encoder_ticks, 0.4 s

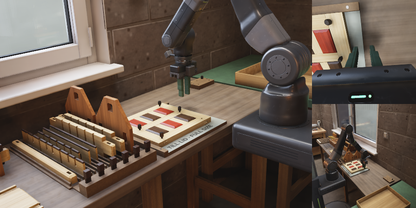R joints -6 41 101 1 38 5, 488 -21 881, 0 1 -100, -1 -100 -1, 26. Torso joints 484. Base. Camera -434 1043 1359, 67 -66 -35, -71 -70 -6
1984,2514,3202,2057,2476,2109,26,484,0,0,2048

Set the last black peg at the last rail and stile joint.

2106,2564,3091,2051,2537,1992,26,484,0,0,2048
